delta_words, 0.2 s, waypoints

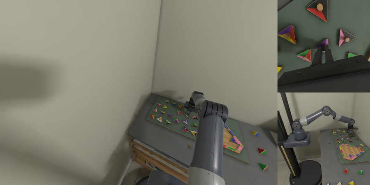R 457 732 538, 0 100 -1, 81 0 -59, 11. Base. Camera 768, 0 66 75, 100 0 0

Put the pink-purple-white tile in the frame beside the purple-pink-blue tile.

R right 1 up 11 close 11 B500500500
